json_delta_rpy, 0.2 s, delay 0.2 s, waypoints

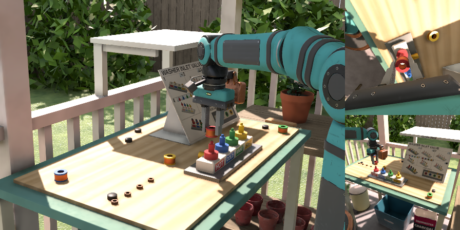R 571 -95 141, -1 0 -100, 94 33 0, 34. Base. Camera -384 609 517, 83 -49 -27, -51 -86 2

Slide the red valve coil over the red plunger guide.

{"arm": {"position": {"x": -0.9, "y": -0.1, "z": -24.0}, "rotation": {"roll": -0.1, "pitch": -0.3, "yaw": -0.2}, "grip": 0.28}, "base": {"forward": -0.1, "left": 0.5, "turn_left": 0.0}}
